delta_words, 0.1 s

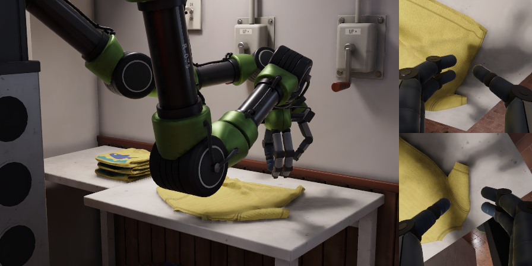R 165 312 1253, 1 100 1, 23 0 -97, 41, tips 0 -29 145, 12 29 147, -12 29 146. L 220 324 1429, 0 100 0, 97 0 -23, 21, tips 0 18 143, 12 -20 145, -12 -20 145. Base. Camera 431, 0 18 98, 100 1 0

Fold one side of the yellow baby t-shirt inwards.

R left 11 up 2 near 10 ccw 1 close 1t500500500i500500500m500499500 L right 19 near 8 cw 4 close 10t500496499i500504500m500504499 B500500500
